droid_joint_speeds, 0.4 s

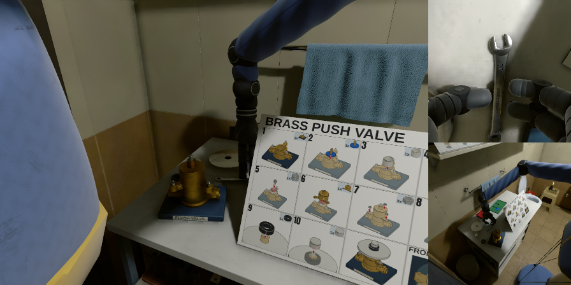R joints 83 17 -116 77 -67 4 -49, 788 -80 824, -12 -5 -99, -93 -34 13, 19, tips 0 -21 158, 15 20 160, -15 20 160. Torso joints 871. Camera 70 -281 1276, 84 36 -42, 37 -93 -4

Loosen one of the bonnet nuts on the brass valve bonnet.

[0.01, 0.12, 0.02, 0.24, 0.15, -0.26, 0.09, 0.88, 0.000, 0.000, 0.000, 0.000, 0.000, 0.000, 0.000, 0.000, 0.000, 0.000]
